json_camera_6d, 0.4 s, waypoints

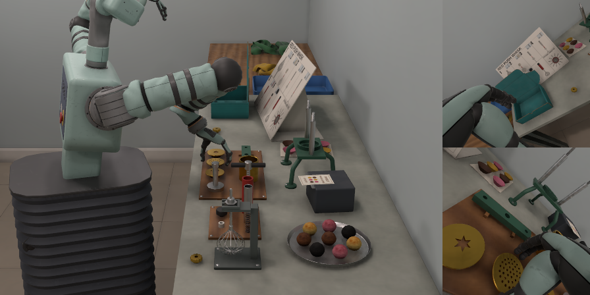R -19 40 1990, 0 92 39, 96 10 -25, 69, tips 13 -2 104, 18 80 105, 4 80 105. L -253 -464 2239, 0 92 38, -96 11 -26, 81, tips 13 10 103, 18 -89 104, 3 -90 105. Base. Camera 827, -1 -92 -39
{"right": {"position": [-0.019, 0.040, 1.990], "rotation": [0.272, -0.375, 0.886, 0.962, 0.102, -0.252], "gripper": 0.069, "thumb": [0.013, -0.002, 0.104], "index": [0.018, 0.080, 0.105], "middle": [0.004, 0.080, 0.105]}, "left": {"position": [-0.253, -0.464, 2.239], "rotation": [0.280, 0.368, -0.887, -0.960, 0.112, -0.257], "gripper": 0.081, "thumb": [0.013, 0.010, 0.103], "index": [0.018, -0.089, 0.104], "middle": [0.003, -0.090, 0.105]}, "base": [0.000, 0.000, 0.000]}

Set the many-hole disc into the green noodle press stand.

{"right": {"position": [-0.019, 0.042, 1.991], "rotation": [0.272, -0.376, 0.886, 0.962, 0.102, -0.252], "gripper": 0.059, "thumb": [0.013, 0.006, 0.104], "index": [0.018, 0.074, 0.105], "middle": [0.004, 0.074, 0.105]}, "left": {"position": [-0.254, -0.464, 2.239], "rotation": [0.280, 0.370, -0.886, -0.960, 0.113, -0.256], "gripper": 0.081, "thumb": [0.013, 0.010, 0.103], "index": [0.018, -0.089, 0.104], "middle": [0.003, -0.090, 0.105]}, "base": [0.000, 0.000, 0.000]}
